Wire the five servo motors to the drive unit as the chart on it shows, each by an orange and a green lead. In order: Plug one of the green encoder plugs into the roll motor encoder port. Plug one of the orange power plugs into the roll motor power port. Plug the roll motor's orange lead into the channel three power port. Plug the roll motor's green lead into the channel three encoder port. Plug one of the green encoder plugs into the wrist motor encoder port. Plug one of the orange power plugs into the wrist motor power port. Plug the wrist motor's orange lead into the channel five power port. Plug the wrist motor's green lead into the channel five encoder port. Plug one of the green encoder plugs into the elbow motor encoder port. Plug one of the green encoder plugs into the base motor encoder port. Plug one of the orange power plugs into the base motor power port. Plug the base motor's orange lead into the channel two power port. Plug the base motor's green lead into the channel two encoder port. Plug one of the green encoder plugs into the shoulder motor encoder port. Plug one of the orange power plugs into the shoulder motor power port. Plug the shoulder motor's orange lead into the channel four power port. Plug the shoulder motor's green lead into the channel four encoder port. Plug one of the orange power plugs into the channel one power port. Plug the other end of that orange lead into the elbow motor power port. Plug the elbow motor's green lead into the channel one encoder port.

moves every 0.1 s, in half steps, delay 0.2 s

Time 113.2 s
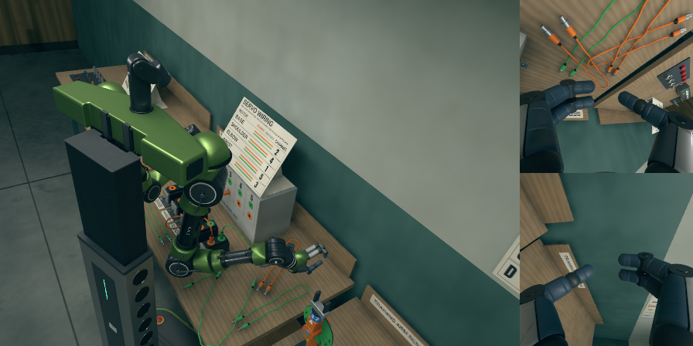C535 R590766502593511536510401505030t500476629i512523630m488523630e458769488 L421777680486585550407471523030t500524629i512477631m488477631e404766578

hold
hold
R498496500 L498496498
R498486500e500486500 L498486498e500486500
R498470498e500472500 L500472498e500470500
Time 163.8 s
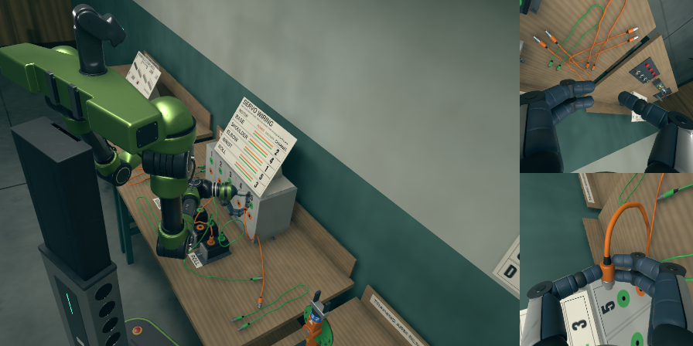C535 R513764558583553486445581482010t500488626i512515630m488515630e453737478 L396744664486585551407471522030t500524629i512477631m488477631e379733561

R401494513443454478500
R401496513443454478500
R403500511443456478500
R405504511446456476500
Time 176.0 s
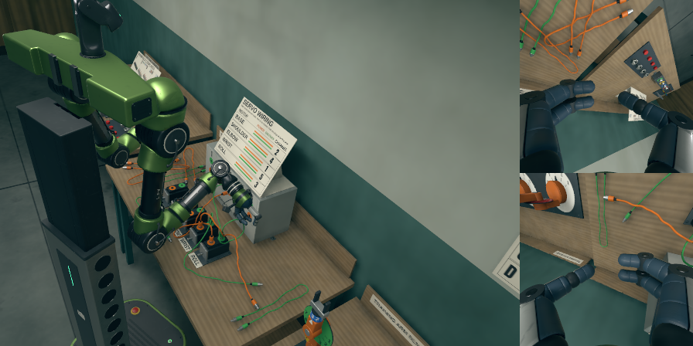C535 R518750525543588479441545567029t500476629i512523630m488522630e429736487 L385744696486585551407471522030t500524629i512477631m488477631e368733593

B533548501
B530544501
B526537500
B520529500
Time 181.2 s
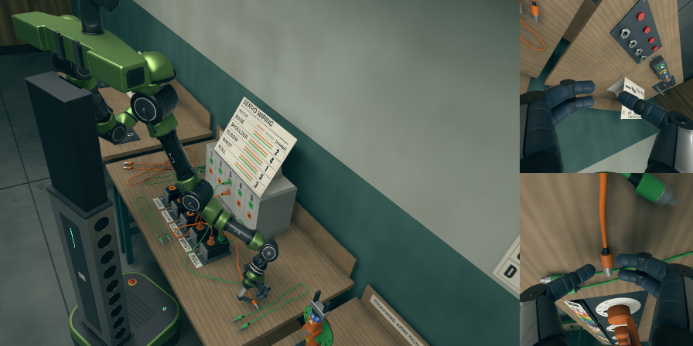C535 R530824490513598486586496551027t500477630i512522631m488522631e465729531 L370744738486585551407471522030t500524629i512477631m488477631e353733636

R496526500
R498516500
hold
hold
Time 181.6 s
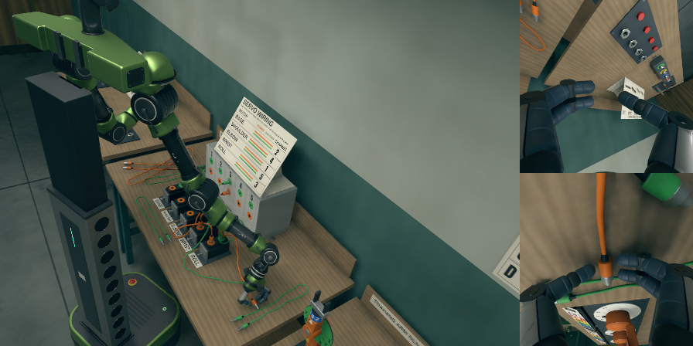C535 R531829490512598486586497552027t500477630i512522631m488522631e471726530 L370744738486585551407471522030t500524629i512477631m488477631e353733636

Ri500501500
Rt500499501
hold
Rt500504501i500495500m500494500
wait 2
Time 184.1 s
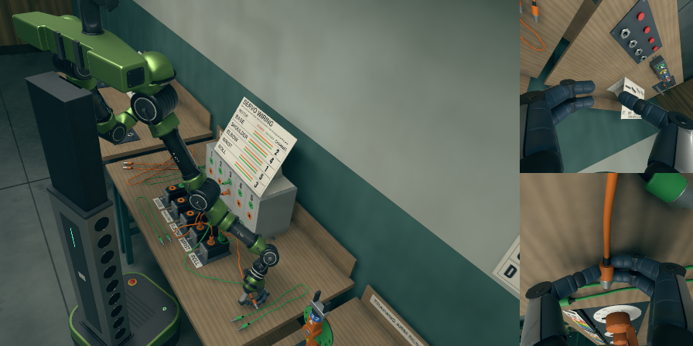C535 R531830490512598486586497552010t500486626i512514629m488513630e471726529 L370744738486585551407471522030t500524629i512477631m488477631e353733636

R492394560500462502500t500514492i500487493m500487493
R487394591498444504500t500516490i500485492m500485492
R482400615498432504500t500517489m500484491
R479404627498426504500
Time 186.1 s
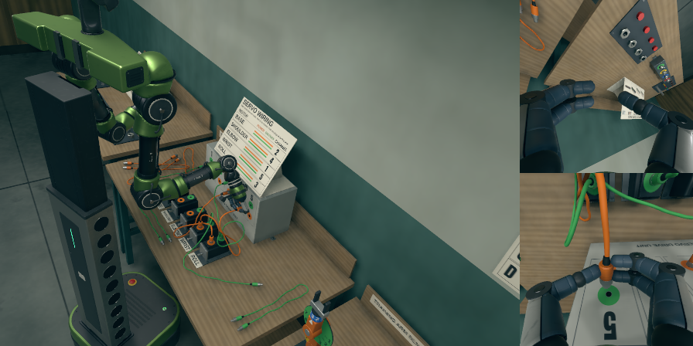C535 R507784576513599510439501579010t500486627i512514629m488513630e417737538 L370744738486585551407471522030t500524629i512477631m488477631e353733636

R506550502
R502524500
Rt500515491i500486492m500485491
Rt500512494i500488494m500488493
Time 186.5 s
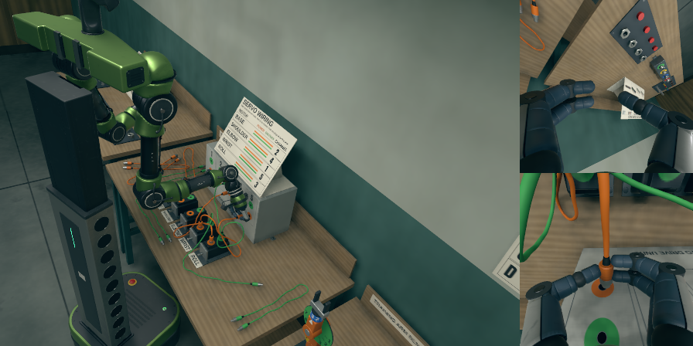C535 R509797579513599511438500578010t500486627i512514629m488513630e419737539 L370744738486585551407471522030t500524629i512477631m488477631e353733636

Rt500511495i500489495m500489494
Ri500489494
Rt500512494
hold
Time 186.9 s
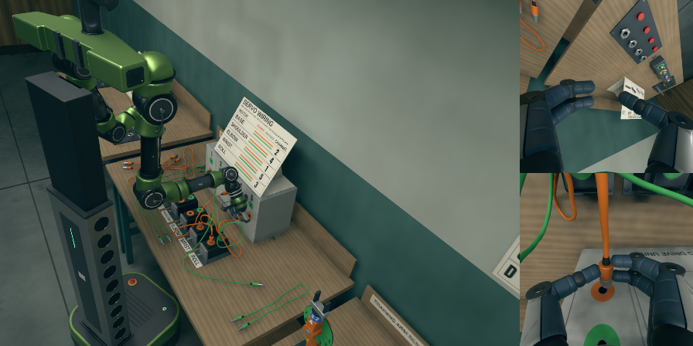C535 R509798579513599511438500578011t500485628i512514629m488513630e419737539 L370744738486585551407471522030t500524629i512477631m488477631e353733636

R502500496502500498500
R507500492502500496500
R507500492502500494500
R505500492
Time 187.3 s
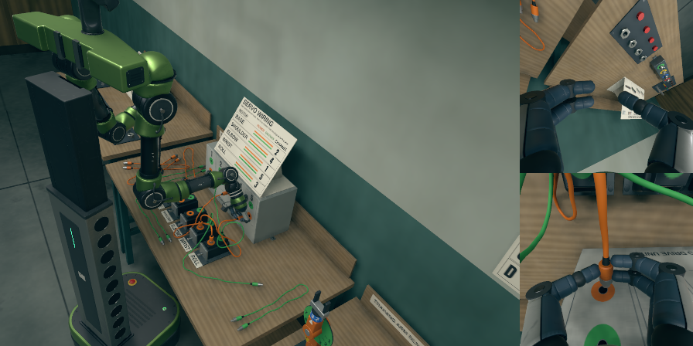C535 R509798579513598511438499578011t500485628i512514629m488513630e419737539 L370744738486585551407471522030t500524629i512477631m488477631e353733636

hold
R500498498
hold
hold
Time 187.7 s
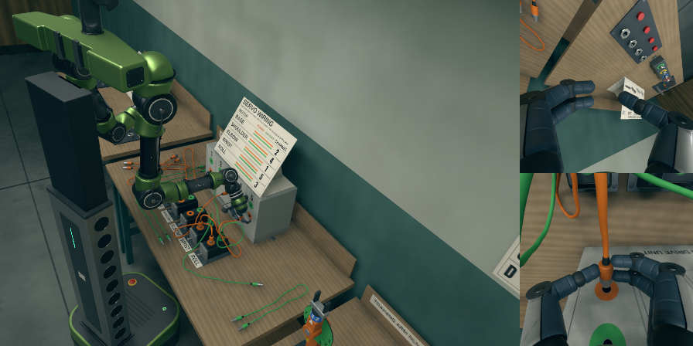C535 R510798578515598512438500578011t500485628i512514629m488513630e418737539 L370744738486585551407471522030t500524629i512477631m488477631e353733636

R502498500502504500500
R506496502502506500500
R508496503500506500500
R510498505
R508500505
R506502504
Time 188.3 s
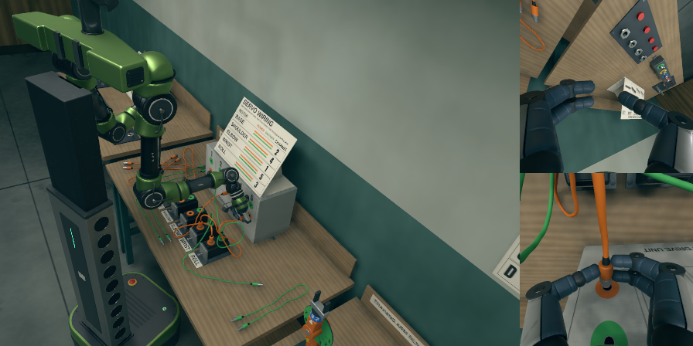C535 R511798578516598512440500580011t500485628i512514629m488513630e419737539 L370744738486585551407471522030t500524629i512477631m488477631e353733636

R504502502
R504500502
R504500500
R506498500
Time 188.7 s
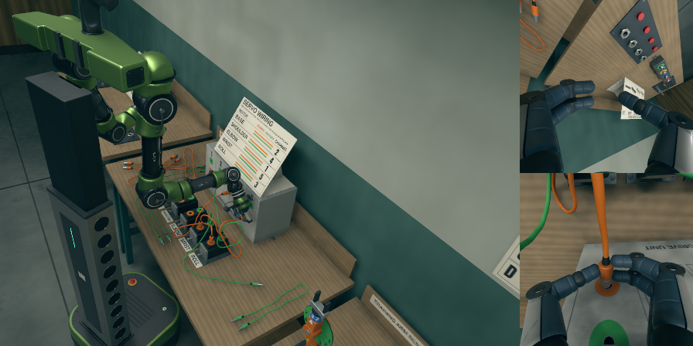C535 R513798579516598511440500580011t500485628i512514629m488513630e421738540 L370744738486585551407471522030t500524629i512477631m488477631e353733636

Rt500514492i500488493m500487492
Rt500516490i500486492m500485491
Rt500518488i500485491m500484489
hold
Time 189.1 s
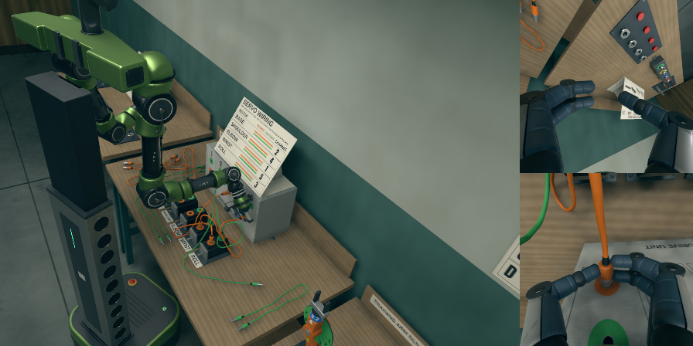C535 R513798580516598511440500580011t500485628i512514629m488513630e421738541 L369744738486585551407471522030t500524629i512477631m488477631e353733636

Rt500517489
hold
R504500500
R510500505
R516498507
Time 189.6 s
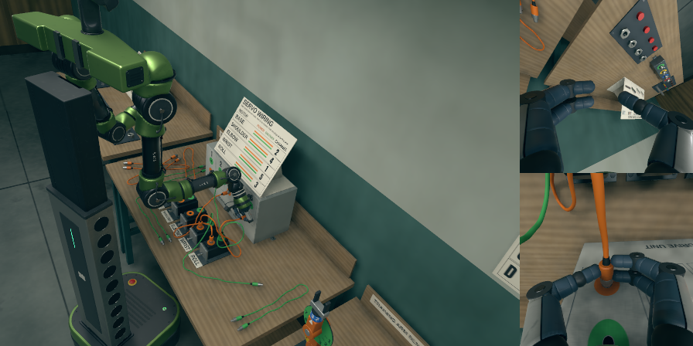C535 R513798580516598511440500580010t500486628i512514629m488513630e422738541 L369744738486585551407471522030t500524629i512477631m488477631e353733636

R519498509
R519498509
R519498509
R514498505
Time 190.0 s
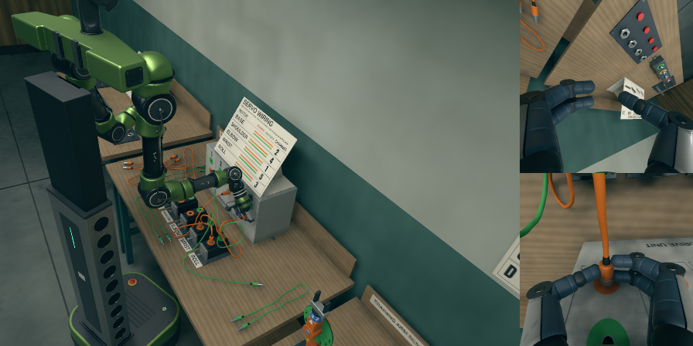C535 R514799581515598511440500580010t500486628i512514629m488513630e423738542 L369744738486585551407471522030t500524629i512477631m488477631e353733636

R506498500
R500498498
R496498494
R494498494
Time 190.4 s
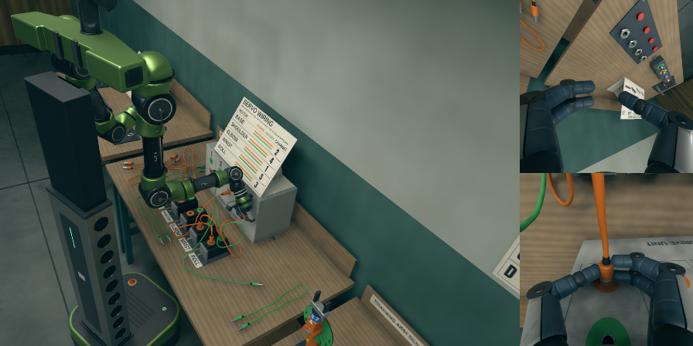C535 R515799581516598511440500580011t500486628i512514629m488513630e424738542 L369744738486585551407471522030t500524629i512477631m488477631e353733636

hold
hold
hold
R496498496t500509495i500492496m500491495
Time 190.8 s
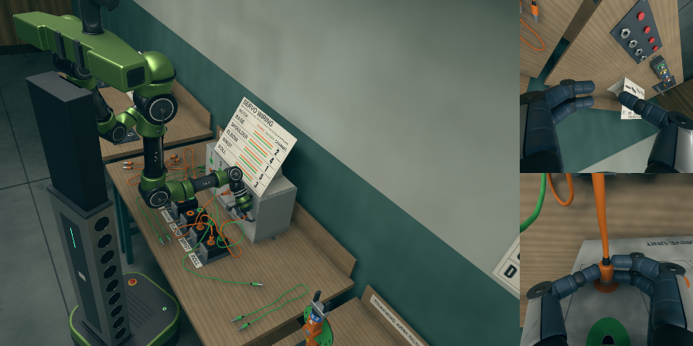C535 R515799581516598512440500580010t500486628i512514629m488513630e423738541 L370744738486585551407471522030t500524629i512477631m488477631e353733636

R498498496t500499500i500499500m500499500
Rt500498500i500501500m500501500
R498494496t500497500i500502500m500503500
R491472491t500497500i500503500m500503500
R485446489t500494500i500507500m500508500
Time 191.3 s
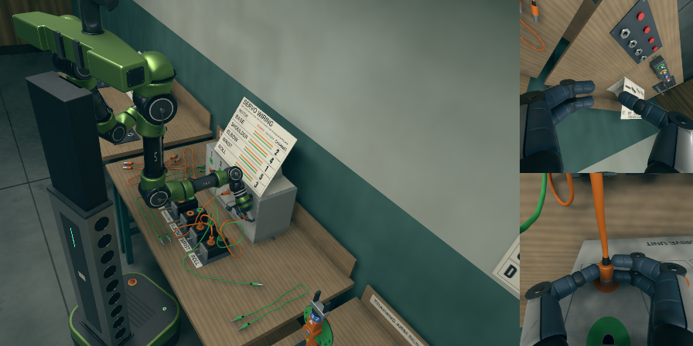C535 R515798581516598512440500580014t500484628i512515630m488514630e423738542 L370744738486585551407471522030t500524629i512477631m488477631e353733636

R483420489t500494501
R485404487m500505500
R486400473502502500500
R488406449502506502500
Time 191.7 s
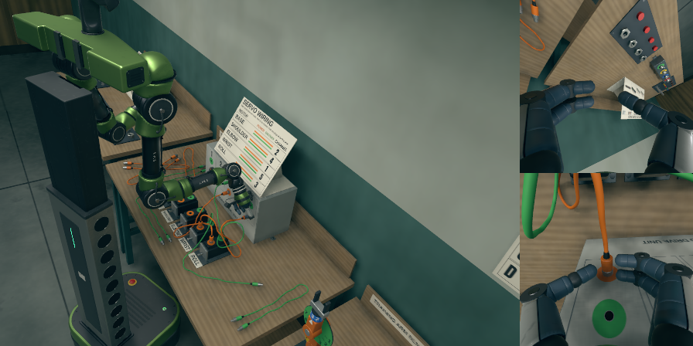C535 R513791579516598512440500580025t500478628i512520630m488521630e421738540 L370744738486585551407471522030t500524629i512477631m488477631e353733636

R494424411504516502500
R505446378504524504500
R524478359502532506500
R543510355500538506500
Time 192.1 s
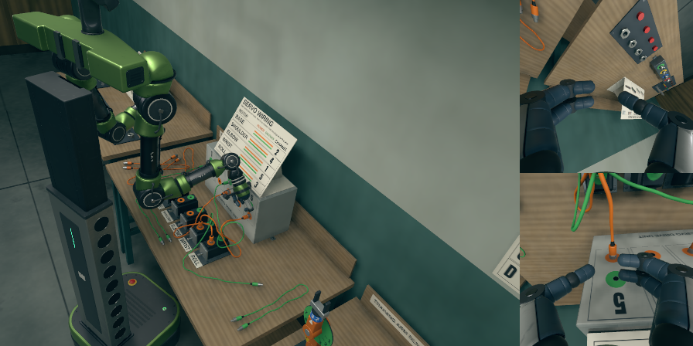C535 R511775572516598513443499582029t500477629i512522630m488523630e418737539 L370744738486585551407471522030t500524629i512477631m488477631e353733636

R554542360500544506500
R554564364498546506500
R550578367498546506500
R546584369498544506500
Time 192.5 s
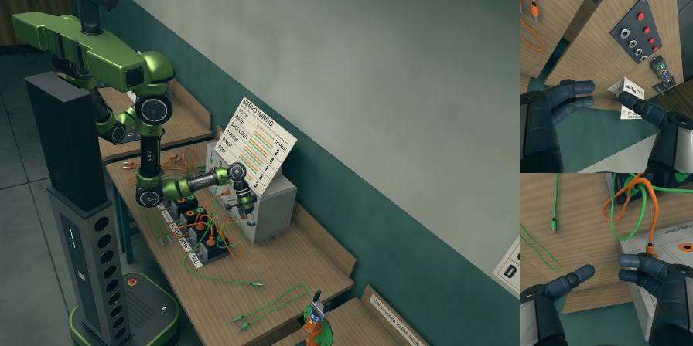C535 R517774548515598511462495592029t500477629i512522630m488523630e420738543 L369744738486585551407471522030t500524629i512477631m488477631e353733636

R543590373498544504500
R537596382498542502500
R527604410498532502500
R514610441496520502500
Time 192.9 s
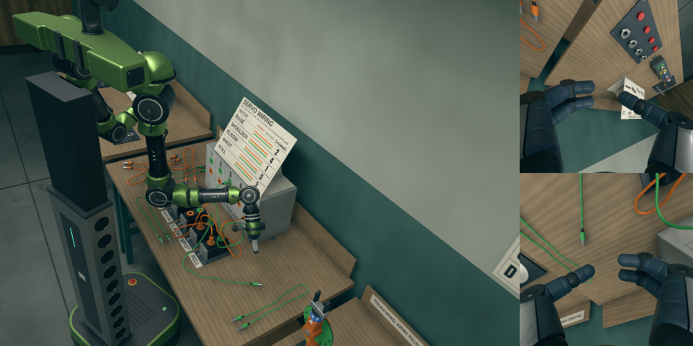C535 R526788525513599507487494599029t500476629i512522630m488523630e430738544 L370744738486585551407471522030t500524629i512477631m488477631e353733636

R506612470496510500500
R501610490
R498598498
R498580500
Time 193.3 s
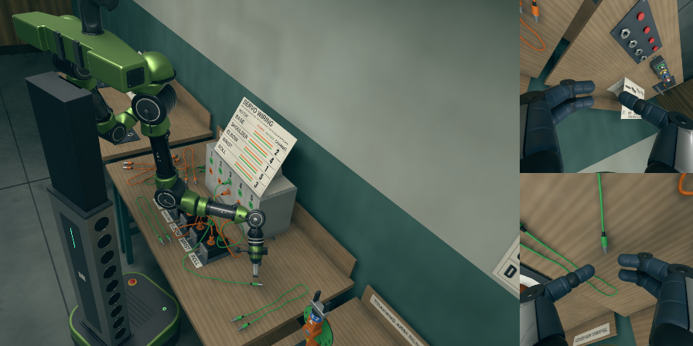C535 R530807513512599504502495600029t500476629i512522630m488523630e439737542 L370744738486585551407471522030t500524629i512477631m488477631e353733636

R498552500
hold
hold
hold
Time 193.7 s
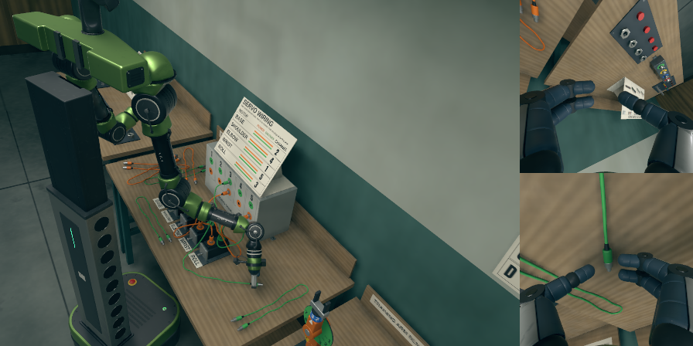C535 R530822513513599504503496600029t500476629i512522630m488523630e443736541 L370744738486585551407471522030t500524629i512477631m488477631e353733636

hold
R500508506500498500500t500501500m500499500
R499516508t500503499i500498500m500497499
R501524508t500501500i500499500m500499500
R500526504500498500500t500500501
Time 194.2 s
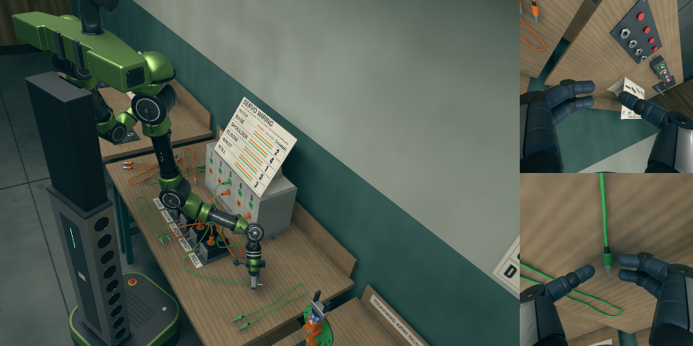C535 R530823513513599504503496600029t500477629i512522630m488523630e443736541 L370744738486585551407471522030t500524629i512477631m488477631e353733636

R498528500
R496526500
R498518498
hold
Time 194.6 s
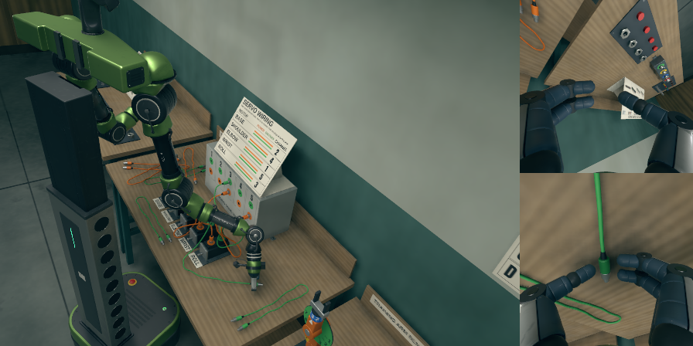C535 R530828514513599504501496600027t500477629i512521630m488521630e446736541 L370744738486585551407471522030t500524629i512477631m488477631e353733636

R498504500t500499500
hold
R498504500502500500500t500498501
hold
